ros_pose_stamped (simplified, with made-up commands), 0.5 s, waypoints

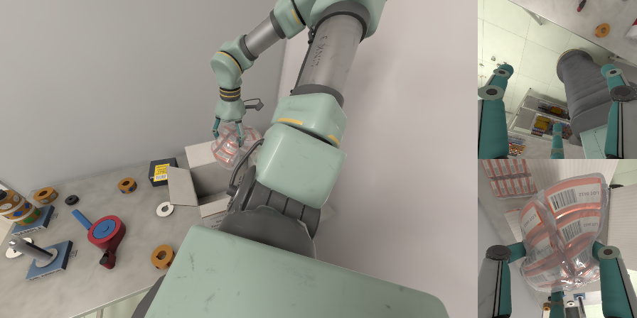R 213 -551 1101, 0 0 -100, 8 100 0, 55, tips 0 -39 147, 30 17 148, -28 15 147. L 371 82 1243, 1 0 -100, 0 -100 0, 142, tips 0 82 147, 71 -41 147, -71 -41 147. Base. Head -73 44. Camera 48 -82 1481, 21 -69 -69, -96 -29 0
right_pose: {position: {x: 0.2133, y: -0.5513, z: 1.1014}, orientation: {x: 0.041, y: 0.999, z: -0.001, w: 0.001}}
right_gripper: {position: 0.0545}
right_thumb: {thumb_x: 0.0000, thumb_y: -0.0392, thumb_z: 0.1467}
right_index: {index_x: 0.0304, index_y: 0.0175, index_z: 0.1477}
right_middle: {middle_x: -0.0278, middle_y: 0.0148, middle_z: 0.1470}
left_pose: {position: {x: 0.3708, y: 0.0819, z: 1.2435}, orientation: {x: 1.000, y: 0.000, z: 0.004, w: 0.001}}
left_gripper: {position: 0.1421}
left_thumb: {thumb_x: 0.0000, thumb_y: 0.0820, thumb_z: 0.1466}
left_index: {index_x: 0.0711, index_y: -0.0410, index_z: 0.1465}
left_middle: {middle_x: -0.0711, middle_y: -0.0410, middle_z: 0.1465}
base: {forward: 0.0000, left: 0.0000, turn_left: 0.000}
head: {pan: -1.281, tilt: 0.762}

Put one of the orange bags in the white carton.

right_pose: {position: {x: 0.2218, y: -0.4953, z: 1.0854}, orientation: {x: 0.195, y: 0.981, z: 0.002, w: -0.002}}
right_gripper: {position: 0.0395}
right_thumb: {thumb_x: 0.0000, thumb_y: -0.0368, thumb_z: 0.1462}
right_index: {index_x: 0.0254, index_y: 0.0152, index_z: 0.1465}
right_middle: {middle_x: -0.0244, middle_y: 0.0143, middle_z: 0.1469}
left_pose: {position: {x: 0.3710, y: 0.0821, z: 1.2434}, orientation: {x: 1.000, y: 0.000, z: 0.004, w: 0.001}}
base: {forward: -0.0001, left: -0.0001, turn_left: 0.000}
